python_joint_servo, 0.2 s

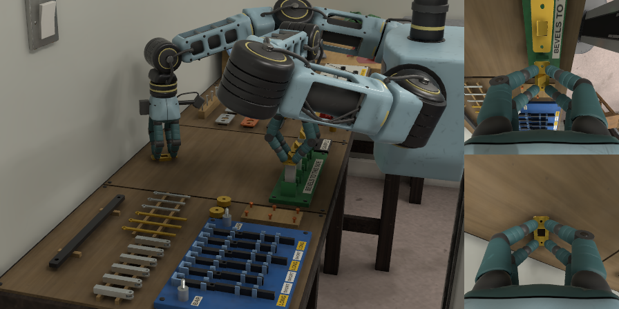R joints 103 -1 -122 47 -58 76 99, 587 -32 20, 0 0 -100, -52 85 0, 8, tips 18 -13 129, 19 12 129, -19 12 129, -19 -13 129. L joints 109 40 -90 137 -72 88 -84, 281 85 97, 1 0 -100, -100 2 -1, 8, tips 19 13 129, 19 -12 129, -19 -11 130, -19 13 129. Torso joints 586. Base. Camera 90 1297 573, 23 -90 -37, -97 -26 2
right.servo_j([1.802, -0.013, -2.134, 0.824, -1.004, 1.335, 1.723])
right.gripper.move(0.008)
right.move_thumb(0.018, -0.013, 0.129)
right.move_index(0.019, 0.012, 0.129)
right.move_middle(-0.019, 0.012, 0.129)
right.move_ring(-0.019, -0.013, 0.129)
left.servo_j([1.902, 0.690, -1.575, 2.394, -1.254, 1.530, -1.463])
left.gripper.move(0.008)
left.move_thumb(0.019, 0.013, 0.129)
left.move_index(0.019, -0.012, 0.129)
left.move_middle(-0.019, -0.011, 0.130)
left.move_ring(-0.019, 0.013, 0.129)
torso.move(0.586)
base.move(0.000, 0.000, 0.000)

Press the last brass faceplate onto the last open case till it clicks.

right.servo_j([1.930, 0.137, -2.111, 1.153, -1.033, 1.257, 1.717])
right.gripper.move(0.000)
right.move_thumb(0.019, -0.008, 0.127)
right.move_index(0.019, 0.002, 0.124)
right.move_middle(-0.019, 0.000, 0.124)
right.move_ring(-0.019, -0.001, 0.124)
left.servo_j([1.899, 0.689, -1.578, 2.397, -1.261, 1.528, -1.460])
left.gripper.move(0.010)
left.move_thumb(0.019, 0.019, 0.130)
left.move_index(0.019, -0.017, 0.130)
left.move_middle(-0.019, -0.016, 0.130)
left.move_ring(-0.019, 0.017, 0.129)
